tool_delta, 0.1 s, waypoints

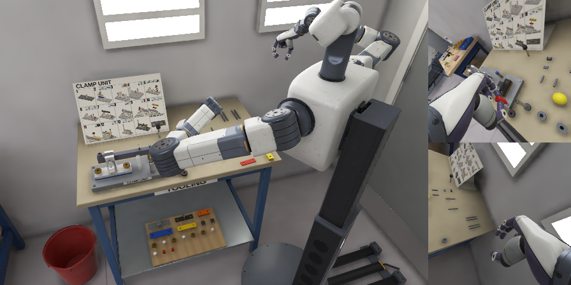R 331 629 1426, 0 100 1, -85 0 53, 36, tips 15 21 124, 24 72 125, 6 72 125, -10 40 66, -22 39 59. L -102 852 1053, -1 100 1, 97 1 -26, 3, tips 18 -34 106, 18 -58 108, 6 -45 63, -10 -43 56, -22 -42 51. Base. Camera 1015, 1 63 77, 100 -2 0

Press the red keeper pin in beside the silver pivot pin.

R499500500500500500501t500499500m500500500r500500499l500500500 L441413490502500488497t500496498i501506496m500500500r500501500l501501501 B500500500
